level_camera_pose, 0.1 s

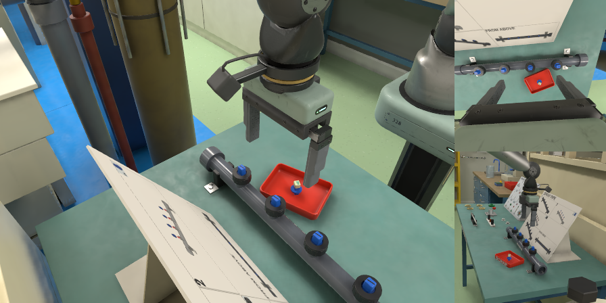R 61 326 345, 0 100 -1, -60 0 80, 110. Camera 515, -3 68 73, 100 4 0
R515582336500600499440500580110

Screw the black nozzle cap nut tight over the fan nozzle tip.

done
